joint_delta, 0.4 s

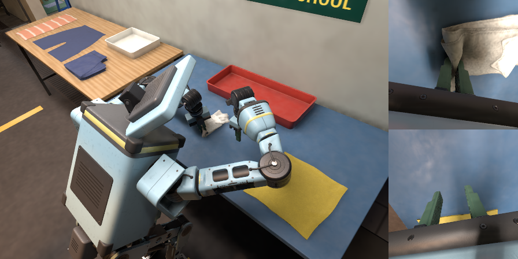R joints 140 51 -86 112 104 -101 -28, 478 -242 114, 1 -1 -100, 100 0 1, 40. L joints 120 15 -79 108 -101 96 -27, 462 -13 20, 15 -8 -99, 87 -47 17, 8. Torso joints 260. Base. Camera -166 -715 945, 45 56 -70, 70 -71 -11

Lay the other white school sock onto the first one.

R501500500500500500500500 L564476517411573529499496 B500500500
